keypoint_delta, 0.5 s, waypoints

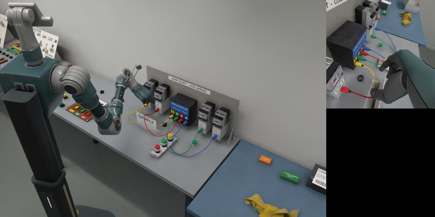R -99 1043 1449, 25 92 29, 75 1 -66, 29, tips 15 17 124, 15 77 125, 6 44 74, -10 40 66, -21 39 59. Base. Camera 1255, -1 61 80, 100 2 0

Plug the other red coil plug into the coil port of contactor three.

R458504485504501498504499498t500500500i500500500m500500500r500500500l500500500 B500501500
